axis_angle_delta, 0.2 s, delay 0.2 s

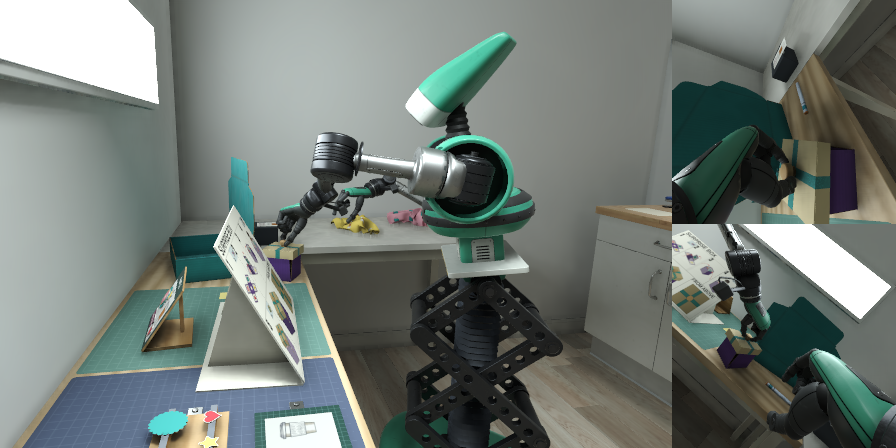R 408 -318 163, 43 26 -86, 73 47 51, 29, tips 15 16 124, 15 78 126, 6 43 74, -10 40 66, -21 39 60. L 554 -93 115, 41 26 -87, -62 78 -6, 8, tips 15 -31 124, 15 -63 125, 6 -45 63, -10 -43 56, -22 -42 50. Base. Camera 180 1221 454, 16 -97 -20, -99 -16 2

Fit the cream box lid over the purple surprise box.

right position: 0.0 0.0 0.0; gripper: 3.0; thumb: 0.0 0.0 0.0; index: 0.0 0.0 0.0; middle: 0.0 0.0 0.0; ring: 0.0 0.0 0.0; little: 0.0 0.0 0.0
left position: 0.1 0.0 -0.2; rotation: 1.00 0.02 0.07 0.2; gripper: 0.0; thumb: 0.1 -1.5 -0.5; index: 0.2 1.6 -0.5; middle: 0.0 0.0 0.0; ring: 0.0 0.0 0.0; little: 0.0 0.0 0.0
base: 0.0 0.0 0.0
